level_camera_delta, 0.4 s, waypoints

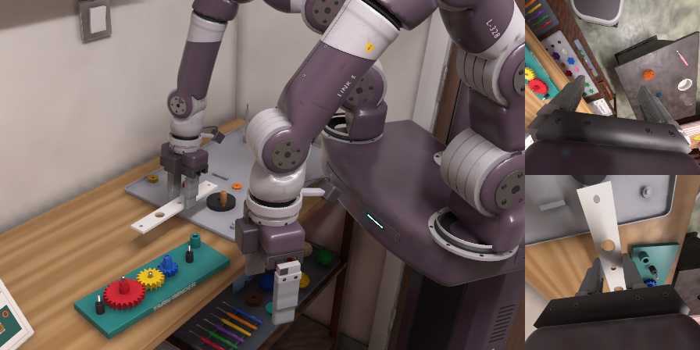R -145 652 1053, -6 100 -8, 81 0 -58, 36. L 32 510 600, 0 100 0, 36 0 -93, 94. Base. Camera 743, 2 48 87, 100 -5 0

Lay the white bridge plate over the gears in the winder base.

R474492345499512500488 L500500499500500500500 B500500500
